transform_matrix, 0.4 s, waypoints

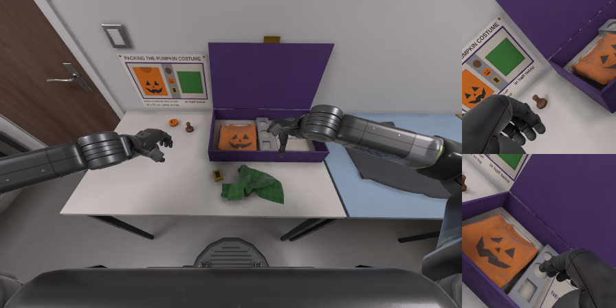R 466 -162 991, 6 6 -100, 98 20 8, 96, tips 15 -12 123, 21 104 125, 4 106 125, -12 106 121, -27 101 104. L 419 239 986, 17 -3 -98, -97 18 -17, 44, tips 15 -18 125, 21 -76 125, 4 -76 126, -13 -77 122, -28 -78 109. Base. Head 0 52. Camera 81 6 1423, 60 0 -80, 0 -100 0
right matrix: -0.200 0.978 0.064 0.466 0.979 0.196 0.063 -0.162 0.049 0.075 -0.996 0.991; gripper: 0.096; thumb: 0.015 -0.012 0.123; index: 0.021 0.104 0.125; middle: 0.004 0.106 0.125; ring: -0.012 0.106 0.121; little: -0.027 0.101 0.104
left matrix: -0.182 -0.968 0.170 0.419 -0.983 0.179 -0.033 0.239 0.001 -0.174 -0.985 0.986; gripper: 0.044; thumb: 0.015 -0.018 0.125; index: 0.021 -0.076 0.125; middle: 0.004 -0.076 0.126; ring: -0.013 -0.077 0.122; little: -0.028 -0.078 0.109
base: 0.000 0.000 0.000
head: -0.001 0.906

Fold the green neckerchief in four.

right matrix: -0.200 0.977 0.068 0.463 0.978 0.196 0.066 -0.165 0.052 0.080 -0.995 0.992; thumb: 0.015 -0.013 0.123; index: 0.021 0.106 0.125; ring: -0.012 0.107 0.121; little: -0.028 0.104 0.102
left matrix: -0.182 -0.968 0.175 0.416 -0.983 0.180 -0.031 0.236 -0.002 -0.177 -0.984 0.989; thumb: 0.015 -0.017 0.125; little: -0.028 -0.079 0.109
base: -0.088 -0.055 -0.002
head: 0.001 0.906
